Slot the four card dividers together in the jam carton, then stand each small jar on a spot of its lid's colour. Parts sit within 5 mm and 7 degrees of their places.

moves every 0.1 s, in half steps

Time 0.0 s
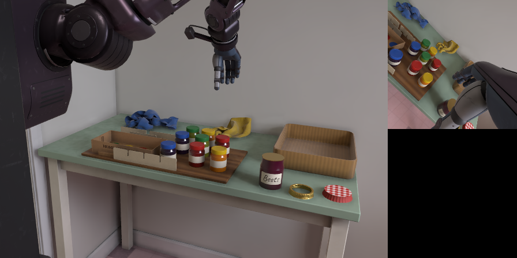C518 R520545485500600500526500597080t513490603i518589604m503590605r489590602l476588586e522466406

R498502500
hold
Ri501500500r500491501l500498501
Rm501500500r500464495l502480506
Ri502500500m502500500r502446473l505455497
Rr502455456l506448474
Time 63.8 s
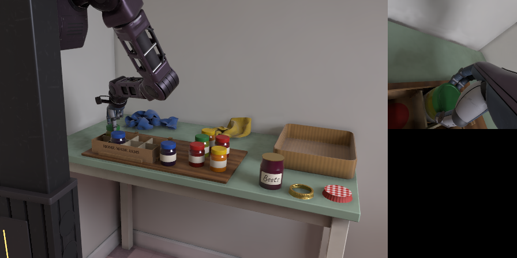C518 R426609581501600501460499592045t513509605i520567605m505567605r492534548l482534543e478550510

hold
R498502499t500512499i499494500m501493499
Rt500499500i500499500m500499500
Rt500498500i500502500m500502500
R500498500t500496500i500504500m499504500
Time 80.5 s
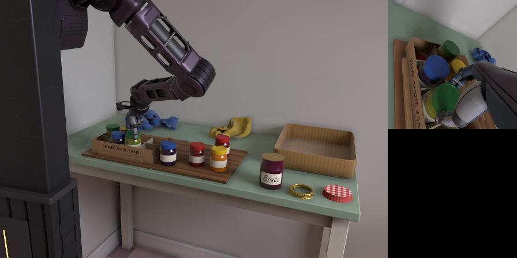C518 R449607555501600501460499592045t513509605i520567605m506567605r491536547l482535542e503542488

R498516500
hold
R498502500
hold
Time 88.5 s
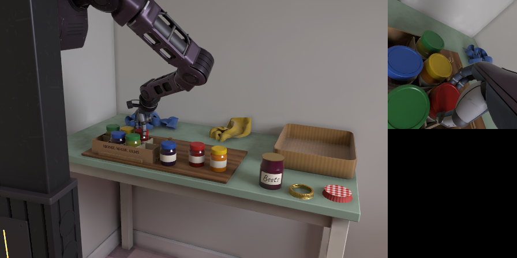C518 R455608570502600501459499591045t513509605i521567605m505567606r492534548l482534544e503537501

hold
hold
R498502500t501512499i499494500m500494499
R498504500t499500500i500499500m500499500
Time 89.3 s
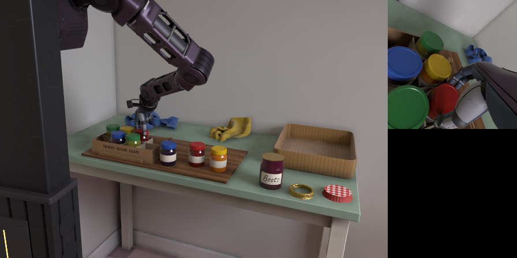C518 R455607570502600502459499591059t512503605i521575606m505574606r492534549l482534544e503537501

R506460490t500496500i499506500m500506500r500499505
R517444479r500500503l501498503e539464482
R540448455t500501500r500500502l501500503e552454460
R558470434r500500502l500500503
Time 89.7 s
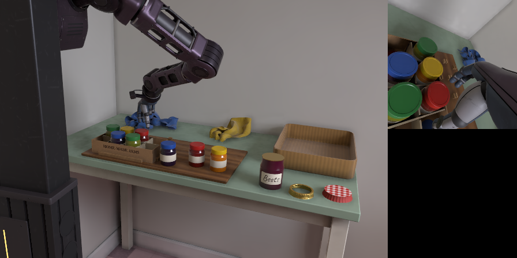C518 R460598565502600502459499591065t512501605i520578605m505578606r492533553l482532548e509531498

R572494418499502502500
R574512415r500500502
R575522415m500500499
R570526418499500502500
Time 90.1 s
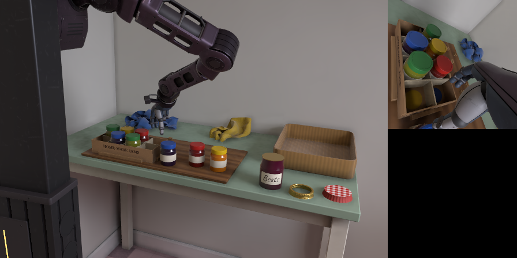C518 R474600549501600502460499592064t512501605i520578605m505578605r492533555l482533550e518524483

R559524431r500501501
R544520447
R524512471
hold
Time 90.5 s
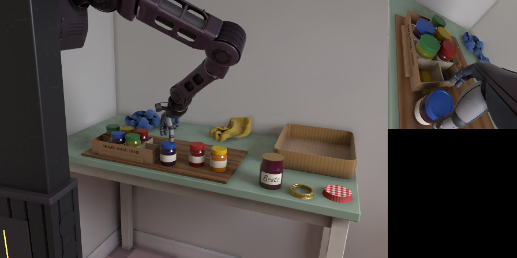C518 R482603540500600501460499592065t512501605i520578605m505578605r492534555l482533550e521519474

hold
hold
R500516502498500499500t500504500i500496500m500495500
R502532501
R500540502t500504500i500496500m500495500
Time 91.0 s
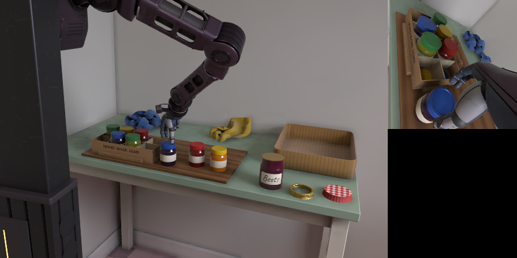C518 R482605540501600500460500592059t512503605i520575605m505575605r492534555l482533550e520520475

R499534502t500504500i500496500m500495500
R498520500t500504500i500495500m500495500
Rt500504500m500495500
Rt500504500i500495500m500495500
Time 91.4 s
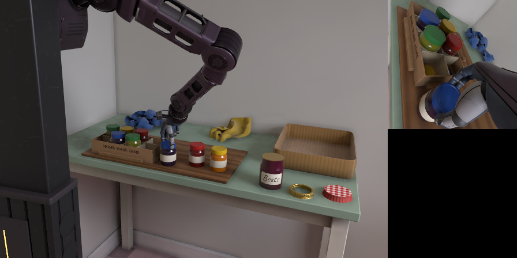C518 R482609540501600500460500592049t513508605i520570605m505569605r492534555l482533550e519523476

R498502500t500504500i500495500m501500500
Rt500499500i501500500
Rt501508500i500497500m500496500r500500499
Rt501517498i499493499m499491498r500500497l501500498
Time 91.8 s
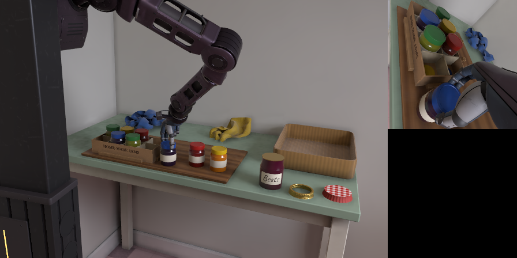C518 R482609540501600500460500592048t512508605i520569606m505569605r492534555l482533550e519523476

Rt502524496i499489499m499489498
hold
R498492500t502524495i499487498m500488497r500500498l501500498
R498478500500500502500r500500498
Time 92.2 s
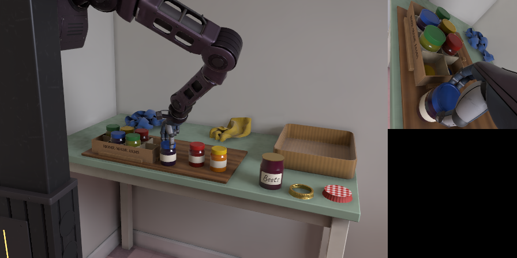C518 R482609540500600500460500592045t513510605i520568605m505568605r492534552l483533547e519523476

R497450505r500500498l500500498
R494422510r500500498l500500498
R485410529
R470424553r500500498l500501498
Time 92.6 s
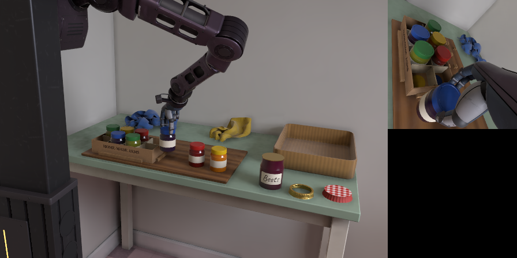C518 R481595543500600500460500592045t513510604i520568605m505568605r492534550l482533545e522516475

R456454579e493504564
R448490596e478530584
R449510593t501523496r499501499l500501499
R458520577
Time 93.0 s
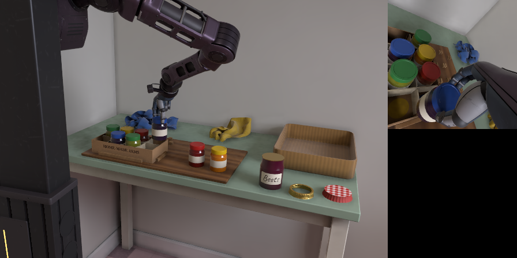C518 R472593560499600500460500592045t513510604i520568605m505568605r492534548l482534544e519520488

R472516551500500500500
hold
Rr500501499l500501499
hold
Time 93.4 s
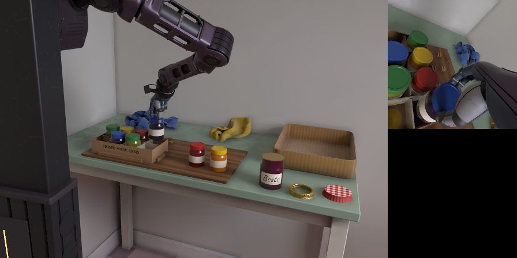C518 R470594564499600499460500592045t512510604i520568605m505567605r491535548l482535543e516523494

hold
R498500500
hold
R498502500
R496508501501500498500
R496520499
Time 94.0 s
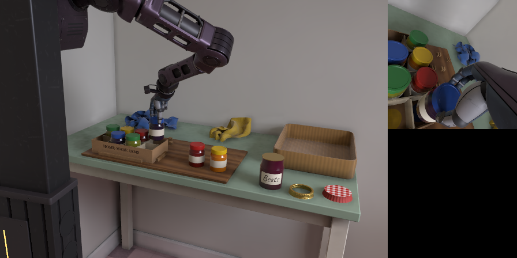C518 R470595564500600500460500592045t512510604i520568605m505567605r491536547l482535542e515523494

R496532499
R498546499
R500556500
R500556500
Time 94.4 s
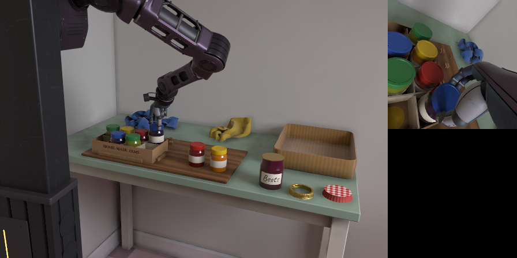C518 R470602564500600500460500592045t512510604i520568605m505567605r491536547l482535542e513527495

R500542498
R498524499
R498512499
hold
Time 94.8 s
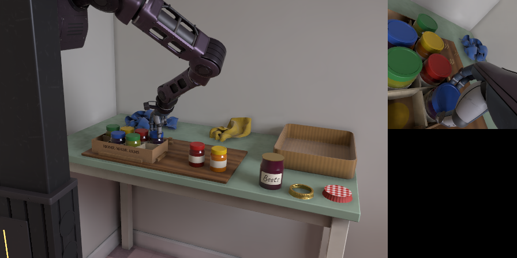C518 R470608564500600500460500592045t512510604i520568605m505567605r491536547l482535542e511530495

R498500500
hold
R498502500t500518497i499491499m501491498
Rt500506500i500497500m500497500
R498504500t500499500i500501500m500501500
R498502500t500497500i500503500m499503500
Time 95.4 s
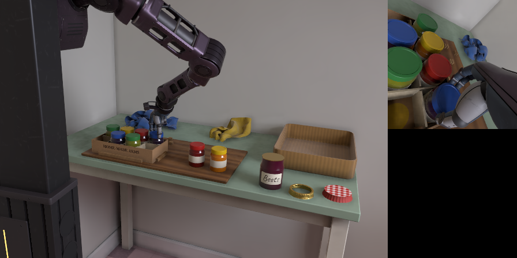C518 R470608564500600500460500592048t512508605i520569605m505568605r491536547l482535542e511530496

R500500500t500496500i500505500m500505500
R500490500t500491500i500510500m500511500r500500501l500499503
R502478500t500493500i500507500m500508500r500499505
R513454493500500502500t500496500r500500504l501498505
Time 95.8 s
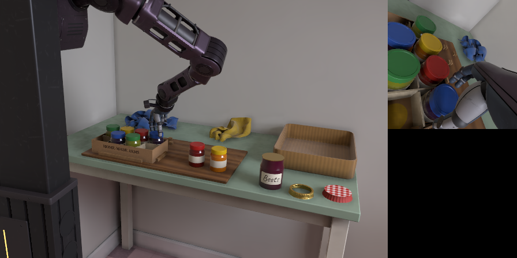C518 R470606564500600500460500592065t512500605i520577605m505578605r492535550l481534545e511529495

R529438482r500499503l500499502
R555444465t500501500m501500500r500500502l501498503
R578464451
R596488441r500500502l501500503
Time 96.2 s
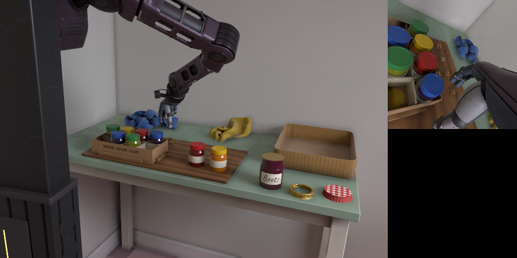C518 R481596558500600500460499592065t512501605i520578605m505578605r492535553l482532548e519520488

R600502440l500500501
R595514443r500500502l500500501
R586516447l500500501
R577516454
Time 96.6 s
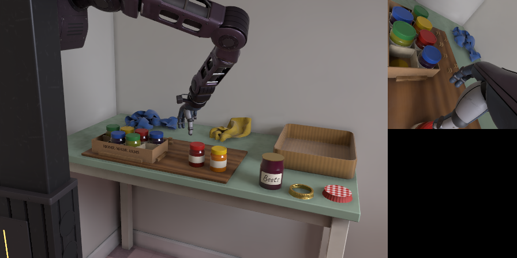C518 R499598547499600500460499592064t512501605i520578605m506578605r492535555l482532550e523510481

R567514462500500498500r500499501
R558512469
R552512468
R562512460
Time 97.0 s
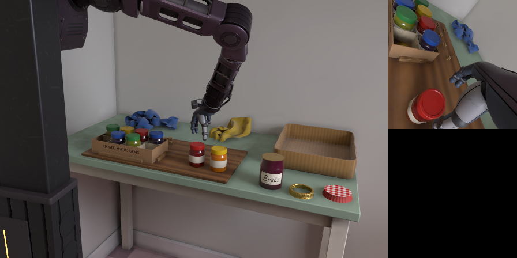C518 R510600541500600500460500592064t512501605i520578605m506578605r492534555l482533550e524508476

R578514451
R582514450
R570514458
R545510474
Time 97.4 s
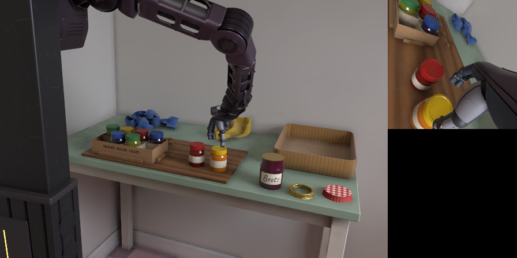C518 R524602532499600500460499592064t512501605i520578605m506578605r492534555l482533550e523511468

R519506487
R503502497
hold
hold
R496518499t501505500i500495500m500495500
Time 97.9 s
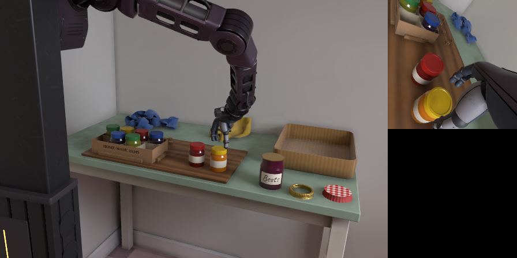C518 R526603531499600500460499591064t512501605i520578605m506578605r492534555l482533550e523512467

R494532500498500499500
R494540500i500495500m500495500
R496532501t500504500i500495500m500495500
R498522499t500504500i500495500m500495500
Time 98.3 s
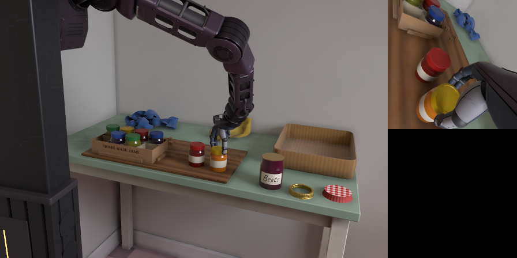C518 R525609531500600499460501591052t513506605i520571605m506571605r492534555l482533550e522516469

Rt500504500i500495500m500495500
Rt500504500i500499500m500495500
Rt500501500m500499500
R498502500t500509500i500496500m500497500r500500499l500500499
Rt501518498i499491499m500493498r500500497l501500498
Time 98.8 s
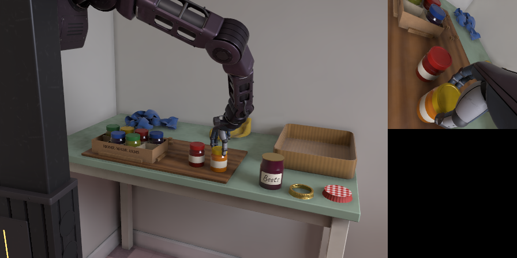C518 R526609531500600499460501592048t513508605i520569605m506569605r492534555l482533550e521517469

Rt502524496i499489499m499489498
Rl501500498
Rt502524495i499488498m500488497r500500498l501500498
R497490503r500500498
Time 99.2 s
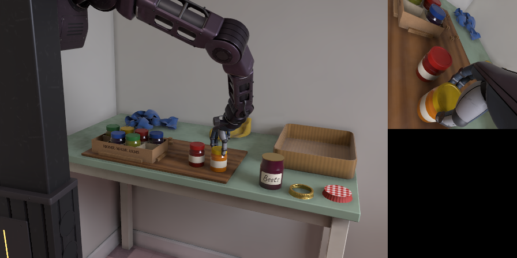C518 R525609531500600499460501591045t513510605i520568605m505568605r492534553l483533548e521517469

R497470503502502500500r500500498l500500498
R497438503r500500498l500500498
R496408501
R483392506r500500498l500500498
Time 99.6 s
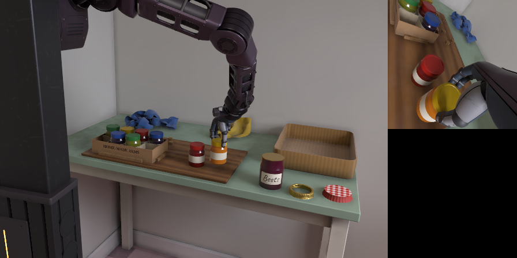C518 R525600531500600500460500592045t513510604i521568605m505568605r492533550l483533545e524509466

R462390512
R431410522
R406438528
R389468534r500501499l500501499
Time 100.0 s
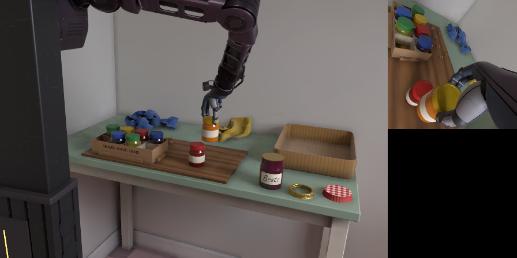C518 R517584534501600500460500592045t513510604i521567605m505568605r492533549l482533544e526498462

R383490536
R380502539500500502500
R380506539e495548545
R380510539r500501499l500501500e490556552
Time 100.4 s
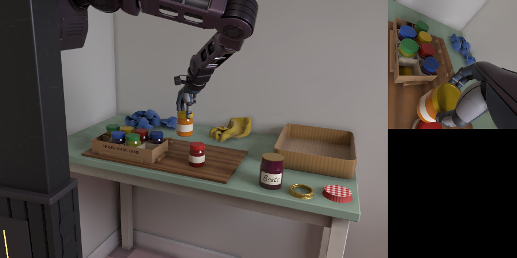C518 R493582541500600500460500592045t513510604i521567605m505568605r492534548l482534543e525504468

R382512538
R385522535
R389536534
R410550527r499501499
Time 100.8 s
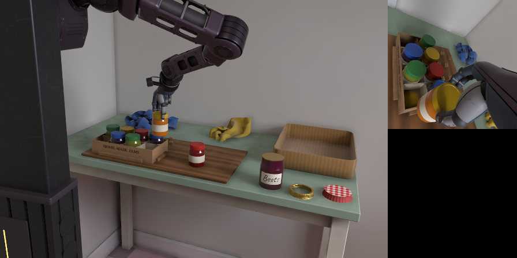C518 R472586548500600500460500592045t513510604i521567605m505568605r492535547l482535543e521517478

R440556517
R469548508
hold
hold
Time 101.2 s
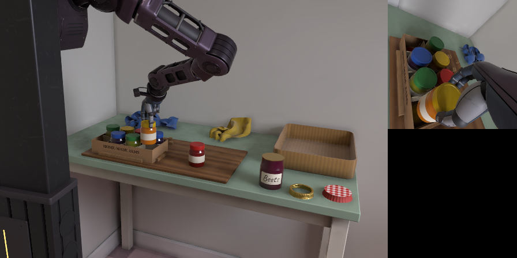C518 R464594550500600500461500592045t513510604i521567605m505568605r491536547l482535543e516527483

R500502500
hold
hold
R500506498
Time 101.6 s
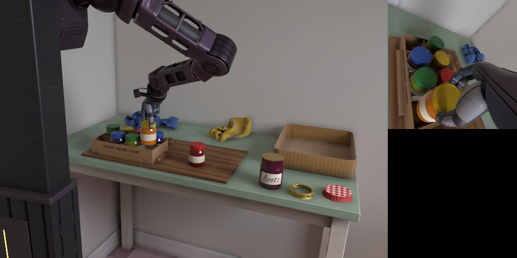C518 R464595550500600500461500592045t513510604i521567605m505568605r491536547l482535543e516527483

R499512496
R499528496
R498540499500500498500
R498554500
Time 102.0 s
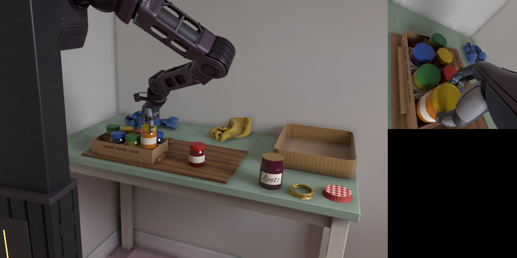C518 R464599550500600500461500592045t513510604i521567605m505568605r491536547l482535543e515529482

R498556500
R498548499
R498534499
R498518500
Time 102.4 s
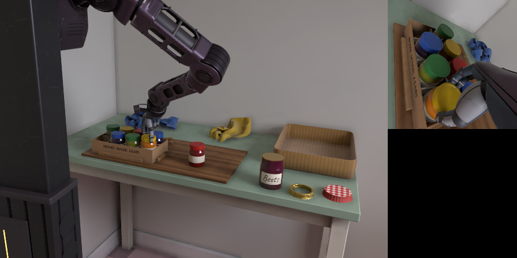C518 R464608550501600500460500592045t513510604i521567605m505568605r491536547l482535543e512533483

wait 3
R500502500t501512499i499494500m500494499
R498504500t500499500i500499500m500499500
R498502500t500498500i500502500m500502500
R498500500t500496500i500504500m500504500
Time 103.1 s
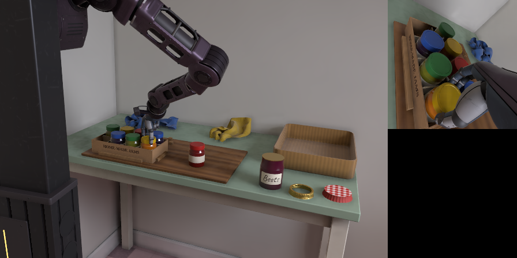C518 R464609550501600500461500592049t513507604i521569605m505570605r491536547l482535543e511534483

R500490500t500491500i500510500m500510500r500500501l500500501
R502478500502500501500m500510500r500498505l500499503
R516456496t500495500i499506500m500505500r500499504
R533442492i499501500r500498504l501499505
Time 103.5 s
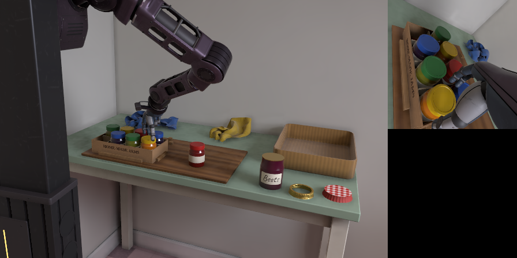C518 R466603549500600501461499592066t513500605i520578605m505579605r491534551l481534546e513531482

R566448485t500501500r500500504
R594468478498498500500l501499503
R613496473l500500501
R617512473r500500502l500500501
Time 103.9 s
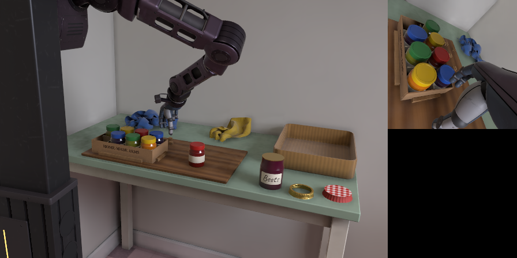C518 R483598545500600500460500591065t513500604i520578605m505578605r491534554l482533549e521519477

R605520475
R592520479
R578518482
R563514486
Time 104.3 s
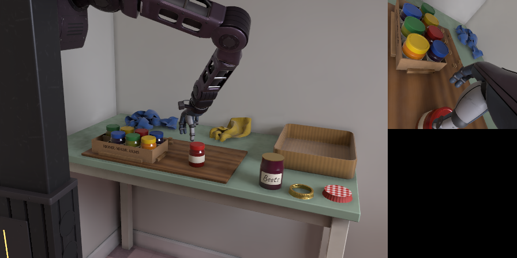C518 R500601541500600501459499591065t513500604i520578605m505578605r491534555l482533550e524510477

R548512492
R535510493
R525508494
R515502494
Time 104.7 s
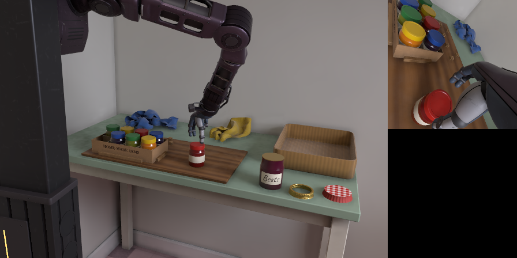C518 R507602540500600500460499591065t513500604i520578605m505578605r491534555l482533550e525510476

hold
hold
hold
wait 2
R496502499
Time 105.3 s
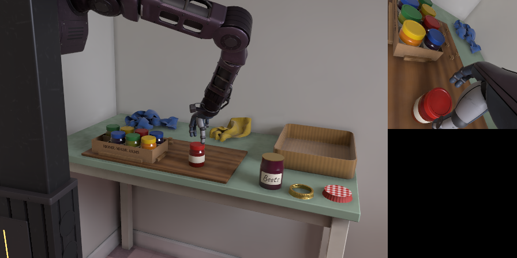C518 R507602540500600500459499591065t513500604i520578605m505578605r491534555l482533550e524510475

hold
hold
R498502500
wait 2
R496518501500502498500t500505500i500496500m500495500
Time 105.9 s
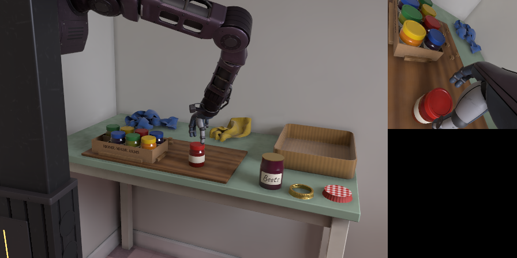C518 R507603540500600500459499591064t513501605i520578605m505578605r491534555l482533550e524510475

R496534501
R496540501t500505500i500496500m500495500
R500536500t500505500i500495500m500495500
R500522500t500505500m500495500
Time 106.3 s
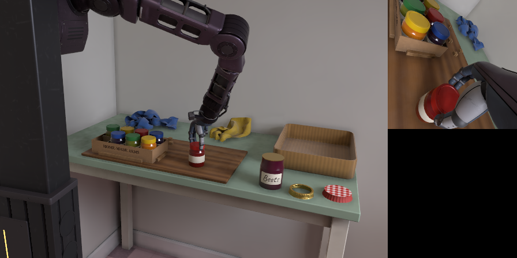C518 R507609540500600500460500592052t513507605i520572605m505571605r491534555l482533550e523515476

Ri500495500m500495500
Rt500504500i500495500m500495500
Rt500499500i500495500m500501500
Rt500505500i500498500m500498500
Rt501514499i500495500m500494499r500500498l501500499
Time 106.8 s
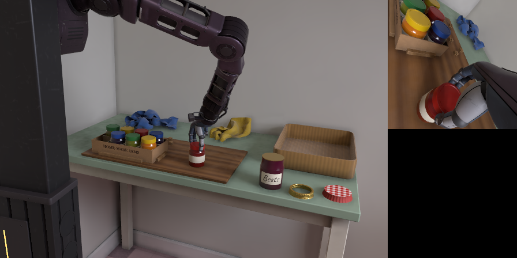C518 R507610540500600500460500592047t513509605i520569606m505569605r491534555l482533550e523516476

Rt501524497i499491499m500489498l501500498
Rt502524496i499489498m500489497r500500497
Rt502524495i499488498m500488497l501500498
R498490500m500487497r500500498l500500498
R498470500r500500498l500500498
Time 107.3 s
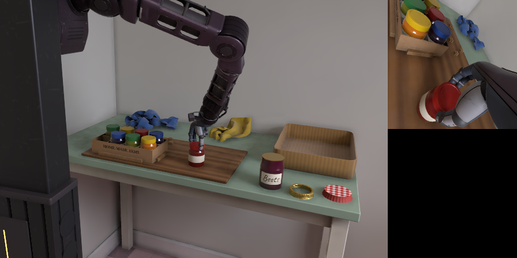C518 R507609540500600500460500592045t513510604i520568605m505568605r492534552l482533547e523516476

R490446502500500500500r500500498l500500498
R475428506499500502500
R457418511r500500498l500501498
R435422519
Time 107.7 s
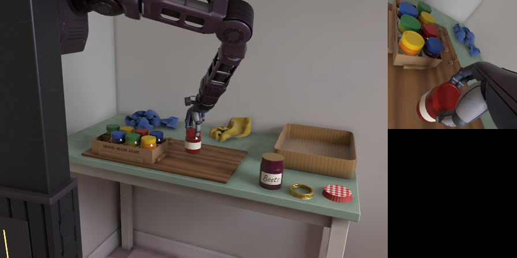C518 R502596541500600499460500592045t513510604i520568605m505568605r492534550l482534545e525506476

R410430527500500500500
R393446535r500501498l500501499
R384458540
R380468539
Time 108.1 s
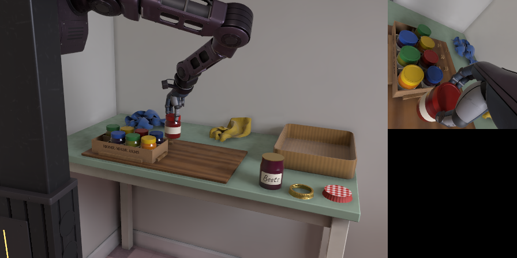C518 R483586547500600500460500592045t513510604i520568605m505568605r492535548l482535544e525508477

R377472537
R377474537
R378474539
R380476539e460548586
